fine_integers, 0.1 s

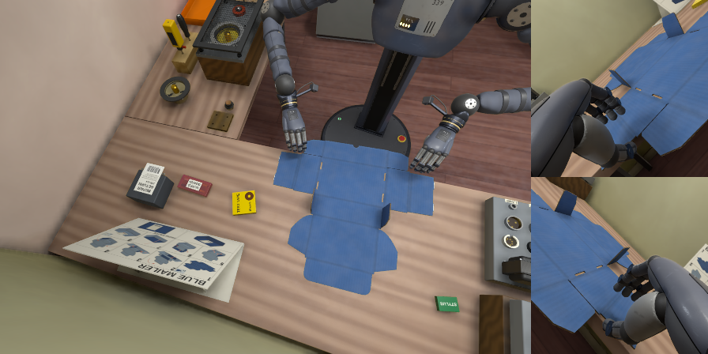R 497 -218 48, 37 28 -89, 71 54 46, 41, tips 15 19 125, 21 75 126, 4 75 125, -12 75 122, -28 77 109. L 408 178 48, 45 -9 -89, -87 19 -46, 41, tips 15 -19 125, 21 -75 125, 4 -75 126, -12 -75 122, -28 -77 109. Base. Camera 962 -24 929, -30 -27 -91, -44 89 -11
49699,-21808,4819,12719,25630,6243,4086,1487,1895,12473,2090,7473,12551,426,7488,12493,-1224,7502,12166,-2776,7706,10918,40795,17757,4783,-17556,21767,-5224,4084,1507,-1880,12474,2088,-7471,12543,403,-7458,12552,-1219,-7525,12159,-2777,-7713,10944,0,0,0

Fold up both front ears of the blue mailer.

49665,-21782,4749,12733,25677,6214,4062,1453,1888,12469,2085,7417,12554,426,7408,12540,-1226,7547,12162,-2769,7725,10923,40874,17763,4719,-17563,21795,-5198,4088,1524,-1890,12477,2086,-7502,12547,406,-7455,12555,-1221,-7510,12156,-2773,-7741,10945,-8,0,-4
